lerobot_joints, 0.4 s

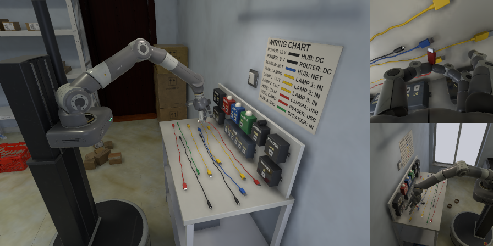R joints -43 59 -18 71 -5 51 -56, 689 359 62, 21 -5 -98, 31 95 2, 0, tips 0 -10 157, 30 95 176, 0 11 157, -30 95 176. Torso joints 781. Camera 507 -860 671, 4 89 -45, 100 -4 -1
{"j1.pos": -43.2, "j2.pos": 58.6, "j3.pos": -17.7, "j4.pos": 70.6, "j5.pos": -4.7, "j6.pos": 51.2, "j7.pos": -56.5, "grip.pos": 0, "thumb_x.pos": 0.0, "thumb_y.pos": -10.1, "thumb_z.pos": 157.1, "index_x.pos": 30.3, "index_y.pos": 94.8, "index_z.pos": 175.8, "middle_x.pos": 0.0, "middle_y.pos": 11.2, "middle_z.pos": 156.9, "ring_x.pos": -30.3, "ring_y.pos": 95.3, "ring_z.pos": 175.7, "t1.pos": 780.5}

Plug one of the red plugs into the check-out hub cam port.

{"j1.pos": -39.1, "j2.pos": 53.9, "j3.pos": -13.3, "j4.pos": 79.4, "j5.pos": -5.2, "j6.pos": 43.6, "j7.pos": -66.2, "grip.pos": 0, "thumb_x.pos": 0.0, "thumb_y.pos": -1.9, "thumb_z.pos": 152.6, "index_x.pos": 30.3, "index_y.pos": 92.1, "index_z.pos": 177.3, "middle_x.pos": 0.0, "middle_y.pos": 0.8, "middle_z.pos": 152.7, "ring_x.pos": -30.3, "ring_y.pos": 93.4, "ring_z.pos": 176.8, "t1.pos": 780.6}
